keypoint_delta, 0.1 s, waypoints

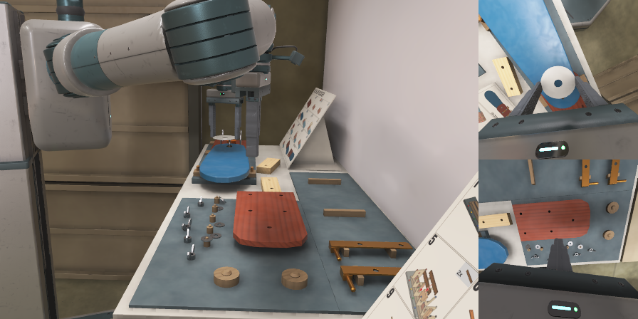R 31 183 817, 0 100 1, -25 1 -97, 0. L -49 261 1423, 0 100 0, -93 0 37, 86. Base. Camera 360, 0 24 97, 100 -2 0

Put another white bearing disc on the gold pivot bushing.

R500500499 L497500503508500497489500503
